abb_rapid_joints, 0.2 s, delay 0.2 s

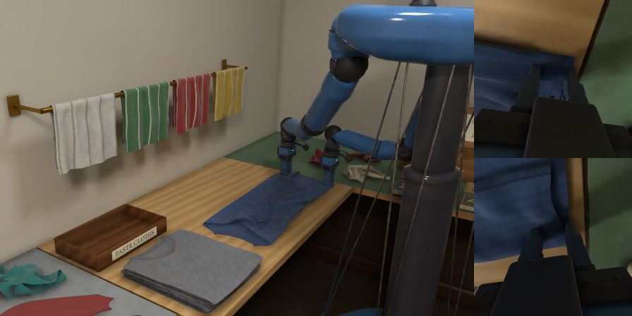R joints -28 10 86 0 -96 -6, 449 -15 16, 0 0 -100, 57 -82 0, 34. L joints -12 39 42 0 -80 47, 629 102 17, 0 0 -100, 57 -82 0, 34. Torso joints 726. Base. Camera -1092 1085 769, 87 -37 -33, -38 -92 2
T_ROB_R: MoveAbsJ [-28.4,10.1,86.4,0.0,-96.4,-6.5], vmax, fine, tool0;
T_ROB_R: g_MoveTo 33.8;
T_ROB_L: MoveAbsJ [-11.8,38.6,41.8,-0.2,-80.3,46.9], vmax, fine, tool0;
T_ROB_L: g_MoveTo 34.3;
Set_torso [726.3];
Set_base [0.0,0.0,0.0];

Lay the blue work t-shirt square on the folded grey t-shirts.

T_ROB_R: MoveAbsJ [-28.4,10.2,85.8,0.0,-95.8,-6.5], vmax, fine, tool0;
T_ROB_R: g_MoveTo 23.8;
T_ROB_L: MoveAbsJ [-11.7,38.6,41.2,-0.2,-79.8,46.8], vmax, fine, tool0;
T_ROB_L: g_MoveTo 24.3;
